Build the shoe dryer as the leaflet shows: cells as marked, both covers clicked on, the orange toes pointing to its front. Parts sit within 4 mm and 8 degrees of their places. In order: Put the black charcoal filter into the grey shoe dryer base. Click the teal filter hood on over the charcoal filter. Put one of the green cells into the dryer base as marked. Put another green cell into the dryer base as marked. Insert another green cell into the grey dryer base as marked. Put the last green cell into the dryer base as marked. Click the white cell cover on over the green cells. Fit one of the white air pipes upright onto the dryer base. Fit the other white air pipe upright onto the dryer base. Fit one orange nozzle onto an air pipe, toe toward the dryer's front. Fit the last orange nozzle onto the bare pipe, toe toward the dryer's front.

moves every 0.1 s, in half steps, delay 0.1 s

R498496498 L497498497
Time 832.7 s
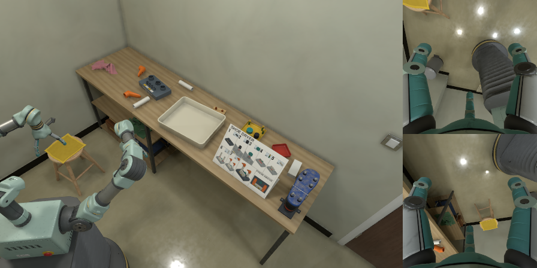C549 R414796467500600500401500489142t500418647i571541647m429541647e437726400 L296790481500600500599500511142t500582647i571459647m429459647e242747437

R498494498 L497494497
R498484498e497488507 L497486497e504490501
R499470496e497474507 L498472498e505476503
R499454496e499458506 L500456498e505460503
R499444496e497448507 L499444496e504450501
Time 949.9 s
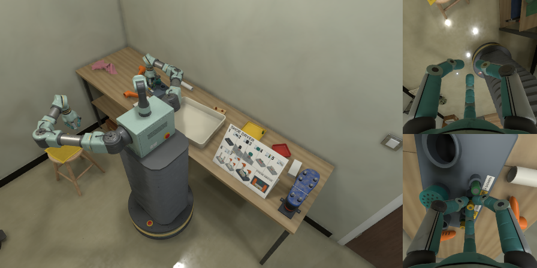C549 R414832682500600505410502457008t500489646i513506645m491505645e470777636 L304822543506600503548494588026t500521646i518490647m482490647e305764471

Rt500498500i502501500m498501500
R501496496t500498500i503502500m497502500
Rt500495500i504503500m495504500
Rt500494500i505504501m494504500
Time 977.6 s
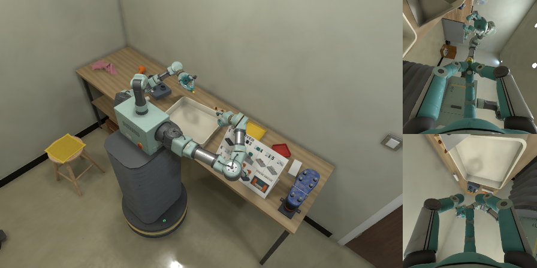C549 R544778531467563571409497460026t500479647i518510647m481511646e550762424 L493768591545513412563425521008t500511645i511494646m490494646e405793630

R496500498498500498500 L410536597537500521500
L412536597537500521500
L412536597537502521500
L414538597537500521500
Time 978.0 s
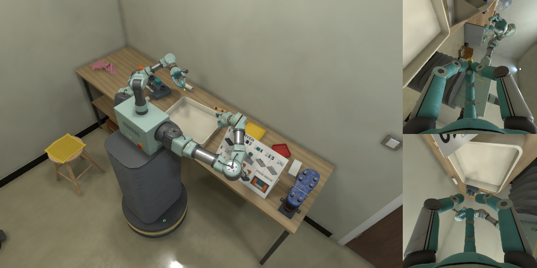C549 R543779531467564570408497460026t500479647i518510647m481511646e550762424 L478776608542538418572430505008t500511645i511494646m490494646e391781635

R498498500 L414538597537500521500
L414540597539500521500t501481489i473514481
L412538595539500521500
L414540595539500521500
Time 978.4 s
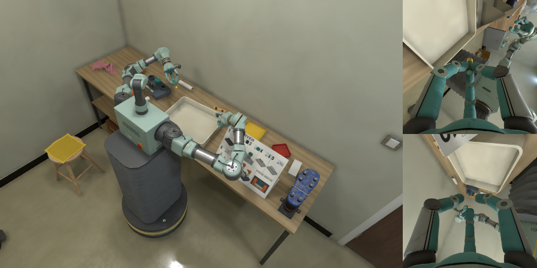C549 R543779531467564570408497460026t500479647i518510647m481511646e550762424 L463784626536560428580440491008t500511645i511494646m490494646e382770636

L414540595537500521500
L414542595537500521500
L413542593537500521500
L413542593539500519500
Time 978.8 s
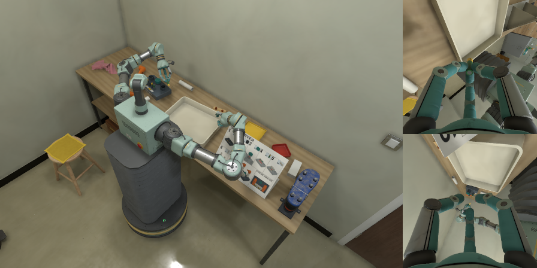C549 R543779532467564570408497460026t500479647i518510647m481511646e550762424 L448792644528578444586454479008t500511645i511493646m490494646e376762635

L415544593539500519500
L415544593539500519500
L415546593539498521500
L415548591539498521500
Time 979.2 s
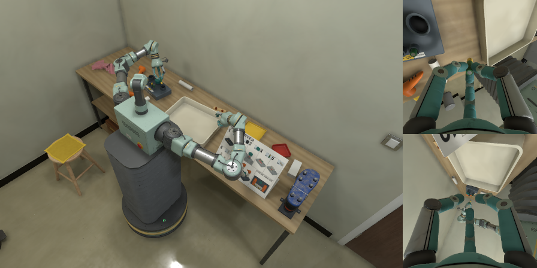C549 R543779532467564570408497460026t500479647i518510647m481511646e550762424 L433801661519591463591469471008t500511645i511493646m490494646e371759634

L417550591539498521500
L417554589537498519500
L421556585535500519500
L427558579533500517500
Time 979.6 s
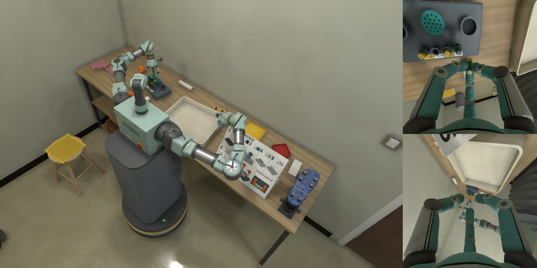C549 R543779532467564570408497460026t500479647i518510647m481511646e550762424 L418810678508598484594487467008t500511645i511493646m490494646e368760633

L444552560529500515500
L463544539520498509500
L483526519512498506500
hold
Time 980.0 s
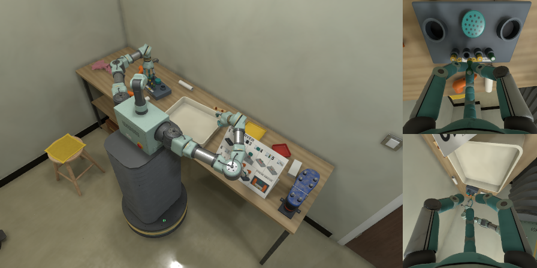C549 R543779532467564570408497460026t500479647i518510647m481511646e550762424 L409820689500600499594500466008t500511645i511493646m490494646e366763633

hold
hold
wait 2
R500498496 L500496496
R500500496
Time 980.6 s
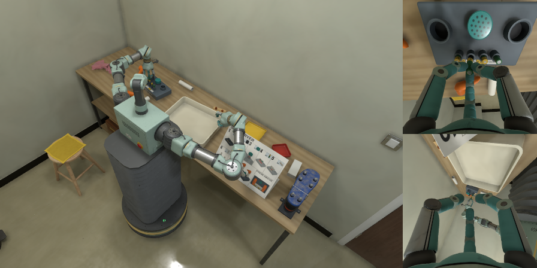C549 R543779532467564570409497460026t500479647i518510647m481511646e550762424 L408820689499600501594501467008t500511645i511493646m490494646e366763633

L502496496
hold
hold
hold
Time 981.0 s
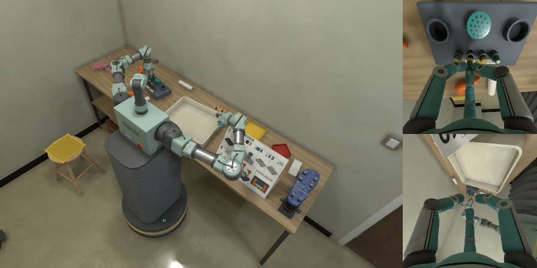C549 R543780531467564570408497460026t500479647i518510647m481511646e550762424 L409820689499600501594501467008t500511645i511493646m490494646e366763633

hold
L498508496
L496518494502500502500
L496524494
L498524496
